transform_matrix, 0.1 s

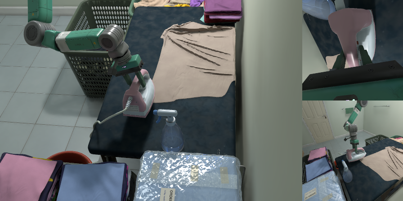R 411 -367 154, 34 -13 -93, -94 0 -34, 38. Camera 701 -1291 1081, -18 66 -73, 98 16 -10
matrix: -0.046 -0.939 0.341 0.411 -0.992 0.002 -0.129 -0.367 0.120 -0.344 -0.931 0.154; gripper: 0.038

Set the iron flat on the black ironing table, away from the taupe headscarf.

matrix: -0.049 -0.939 0.340 0.391 -0.991 0.003 -0.136 -0.419 0.127 -0.344 -0.931 0.146; gripper: 0.000
